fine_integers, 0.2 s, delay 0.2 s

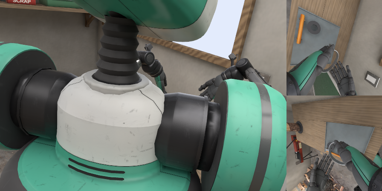R 626 -135 325, -11 98 -16, 43 -10 -90, 29, tips 55 104 75, 26 143 97, 5 153 102, -17 144 98, -40 123 85. L 628 -88 327, 35 -92 -16, -35 -28 89, 29, tips 55 -104 74, 27 -143 97, 4 -153 102, -18 -146 96, -40 -123 85. Base. Camera -324 -106 643, 91 17 -38, 22 -97 11
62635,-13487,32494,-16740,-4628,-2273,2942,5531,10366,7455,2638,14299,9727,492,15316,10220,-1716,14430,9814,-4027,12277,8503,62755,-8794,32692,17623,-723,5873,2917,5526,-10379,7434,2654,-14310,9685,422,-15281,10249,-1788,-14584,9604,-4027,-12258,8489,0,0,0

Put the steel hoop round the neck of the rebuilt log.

62405,-12472,32784,-16238,-4655,-2196,1436,5593,10423,7485,2633,14311,9713,481,14459,11097,-1490,13566,10641,-4024,12280,8499,62669,-9504,33018,17118,-734,5840,2698,5526,-10375,7438,2646,-14324,9685,190,-14864,10672,-1704,-13170,11012,-3988,-12223,8527,1539,1453,-1
